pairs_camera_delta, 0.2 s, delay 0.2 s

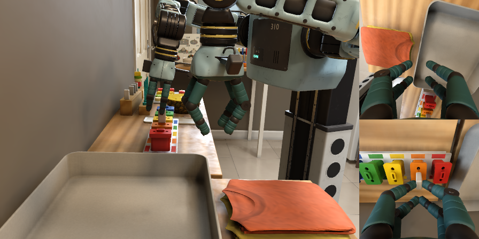R -65 -33 869, -20 95 26, 0 27 -96, 6, tips 18 -11 130, 19 11 130, -19 5 129, -19 -5 129. L 60 7 550, -2 96 29, -98 4 -17, 25, tips 19 21 131, 19 -21 131, -19 -20 131, -19 21 131. Base. Camera 367, 1 -96 -29

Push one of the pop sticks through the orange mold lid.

R: position x=-1 y=-18 z=-4 grip=+2 thumb thumb_x=+0 thumb_y=-2 thumb_z=+0 index index_x=+0 index_y=+2 index_z=+0 middle middle_x=+0 middle_y=+2 middle_z=+0 ring ring_x=+0 ring_y=-2 ring_z=+0 | L: position x=+0 y=+0 z=+0 grip=+1 thumb thumb_x=+0 thumb_y=-1 thumb_z=+0 index index_x=+0 index_y=+0 index_z=+0 middle middle_x=+0 middle_y=+0 middle_z=+0 ring ring_x=+0 ring_y=-1 ring_z=-1 | base forward=+0 left=+0 turn_left=+0.0
